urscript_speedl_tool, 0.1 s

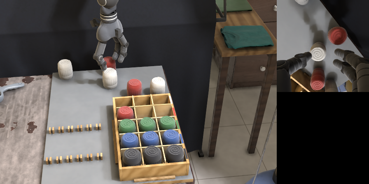R -110 847 1285, -1 100 0, 63 0 78, 56, tips 0 -40 177, 15 39 178, -15 38 178. Camera 972, 0 61 79, 100 1 0

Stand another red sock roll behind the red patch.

speedl(in_tool([0.152, 0.116, 0.018, 0.00, 0.00, 0.00]), a=5)
rq_move(161)
set_thumb([0.000, 0.000, 0.000])
set_index([0.000, 0.000, 0.000])
set_middle([0.000, 0.000, 0.000])
